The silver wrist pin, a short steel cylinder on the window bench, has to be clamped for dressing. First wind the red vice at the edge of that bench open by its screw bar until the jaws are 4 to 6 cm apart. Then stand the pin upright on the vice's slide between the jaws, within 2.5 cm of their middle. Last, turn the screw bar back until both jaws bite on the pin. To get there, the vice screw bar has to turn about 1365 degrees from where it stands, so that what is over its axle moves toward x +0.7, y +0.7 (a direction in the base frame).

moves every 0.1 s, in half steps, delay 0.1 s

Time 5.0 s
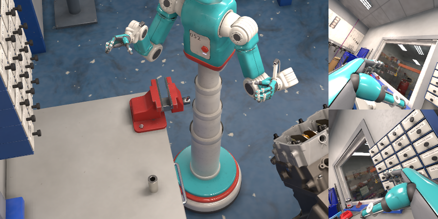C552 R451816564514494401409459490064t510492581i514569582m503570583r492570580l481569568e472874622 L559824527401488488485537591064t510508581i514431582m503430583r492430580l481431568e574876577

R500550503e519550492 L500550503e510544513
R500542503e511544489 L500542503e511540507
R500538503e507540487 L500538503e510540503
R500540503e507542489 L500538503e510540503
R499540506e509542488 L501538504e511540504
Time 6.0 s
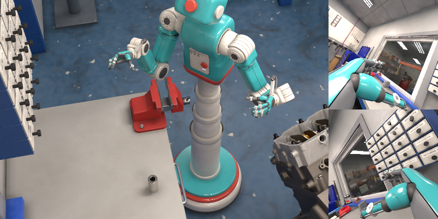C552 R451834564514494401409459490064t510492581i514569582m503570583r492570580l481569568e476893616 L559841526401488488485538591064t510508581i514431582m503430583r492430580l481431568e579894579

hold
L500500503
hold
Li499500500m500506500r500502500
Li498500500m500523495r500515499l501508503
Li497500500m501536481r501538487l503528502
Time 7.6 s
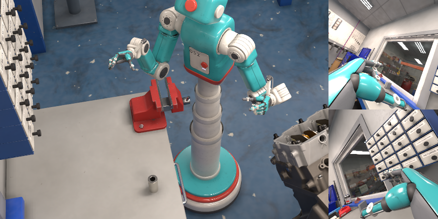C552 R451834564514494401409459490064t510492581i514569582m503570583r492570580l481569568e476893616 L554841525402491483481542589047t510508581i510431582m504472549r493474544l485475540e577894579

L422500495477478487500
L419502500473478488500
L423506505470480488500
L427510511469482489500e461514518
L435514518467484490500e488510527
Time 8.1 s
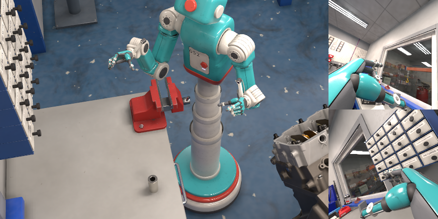C552 R451834564514494401409459490064t510492581i514569582m503570583r492570580l481569568e476893616 L533843524406495466472565571047t510508581i510431582m504472549r493474544l485475540e565898581

L441518526465484492500e506506531
L449522535465486492500e518502532
L454524544464490490500
L461528554463492491500
L470532562464494493500
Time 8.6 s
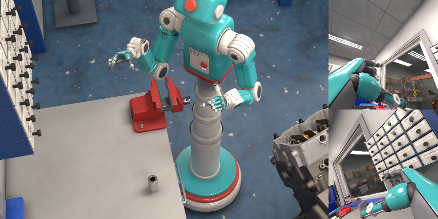C552 R451834564514494401409459490064t510492581i514569582m503570583r492570580l481569568e476893616 L519849534410490458471586541047t510508581i510431582m504472549r493474544l485475540e573898590

L479534567464498493500
L487534571462502494500
L495534571461506495500
L499534572462508497500
L503536572462510497500
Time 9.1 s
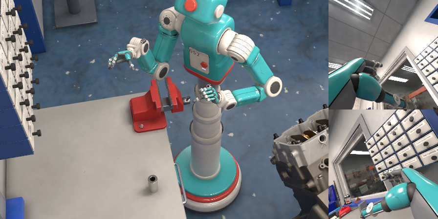C552 R451834564514494401409459490064t510492581i514569582m503570583r492570580l481569568e476893616 L516857550409482463476596513047t510508581i510431582m504472549r493474544l485475540e587892590

L506536569463512499500
L509534567463514499500
L510534564463514499500
L510534561464514500500
L509532557464514500500
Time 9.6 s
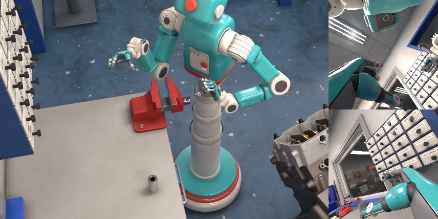C552 R451834564514494401409459490064t510492581i514569582m503570583r492570580l481569568e476893616 L518867569405474481477596482047t510508581i510431582m504472549r493474544l485475540e594886588

L509530554464514500500
L508530549464514500500
L508528545464516503500
L505526539464516503500
L503524533464516503500
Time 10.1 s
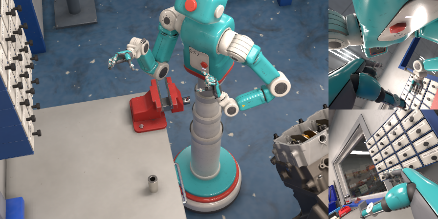C552 R451834564514494401409459490064t510492581i514569582m503570583r492570580l481569568e476893616 L520875582405470504472585455047t510508581i510431582m504472549r493474544l485475540e594885585

L501520530464514503500
L497516522465514504500
L494514515465514504500
L488508507465514504500
L482504499467514506500
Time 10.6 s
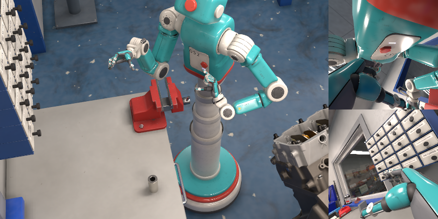C552 R451834564514494401409459490064t510492581i514569582m503570583r492570580l481569568e476893616 L519880588408472526462565435047t510508581i510431582m504472549r493474544l485475540e591886580

L470502491474510505500
L462500484482506504500
L462498484
L469498489497500500500
L479500493
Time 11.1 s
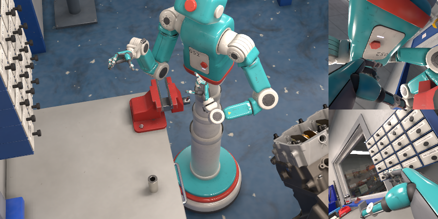C552 R451834564514494401409459490064t510492581i514569582m503570583r492570580l481569568e476893616 L511881585411474537455552427047t510508581i510431582m504472549r493474544l485475540e582890573

L490500497
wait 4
L500498503
hold
L501498504
hold
hold
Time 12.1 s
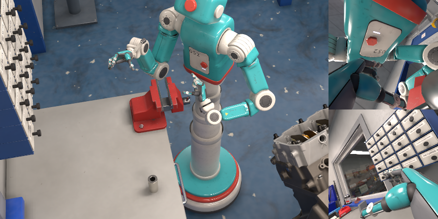C552 R451834564514494401409459490064t510492581i514569582m503570583r492570580l481569568e476893616 L508881584411474537455552427047t510508581i510431582m504472549r493474544l485475540e579891573

L503502495
L503504485
L505512471
L509524460
L511542456
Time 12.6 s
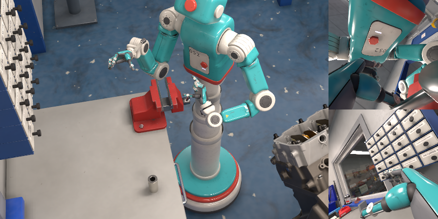C552 R451834564514494401409459490064t510492581i514569582m503570583r492570580l481569568e476893616 L509883580411474537455552427042t510502583i510431582m504472549r493474544l485475540e578890571

L509558457t500508498
L505570471t502511497
L500574487t503513497
L496574514t504514496
L492568535t506512496
